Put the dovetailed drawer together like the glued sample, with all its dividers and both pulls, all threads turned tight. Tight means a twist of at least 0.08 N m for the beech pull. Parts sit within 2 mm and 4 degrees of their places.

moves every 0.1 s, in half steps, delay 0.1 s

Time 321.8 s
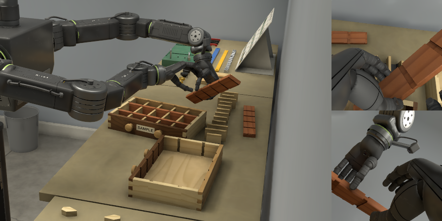C522 R528628629584555502542432560044t512511604i517568605m503568605r490568602l477570592e452615543 L538641639460563434416445498037t513486604i519436605m504436605r490437602l477441592e466600701

B500520488
B500530482
B500539478
B500546474
B501552470
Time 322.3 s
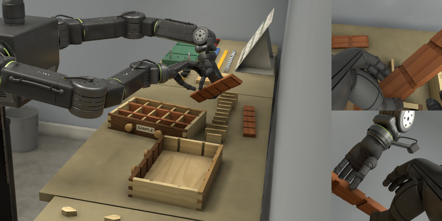C522 R532628632584554498545432558044t512511604i517568605m503568605r490568602l477570592e452615551 L542641642457563436416445502037t513486604i519436605m504436605r490437602l477441592e474600708

Lt501457481r501508498 B501556467
B501558466
B501558466
B501556467
B501553469
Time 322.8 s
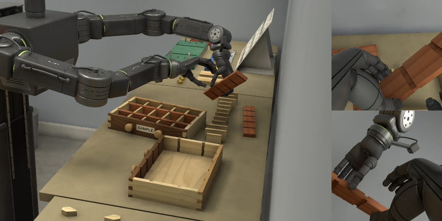C522 R542628642583555488552432552044t512511604i517568605m503568605r490568602l477570592e453615571 L553641651449563441417445512037t512486604i519436605m504436605r490437602l477441592e494600724

B501547472
B501540477
B500532482
B500522487
Lt504457481m500516495r501507498 B500511493
